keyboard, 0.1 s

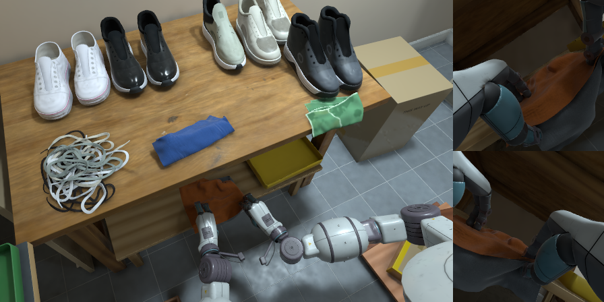R 86 1120 501, -43 62 65, -35 -78 52, 0, tips 21 43 153, 30 61 155, 5 65 155. L -68 1141 452, -18 80 57, 24 59 -77, 66, tips 21 -15 154, 30 -101 155, 6 -101 154. Base. Camera 1495, 1 83 56, 100 -1 0

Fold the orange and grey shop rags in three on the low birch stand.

-
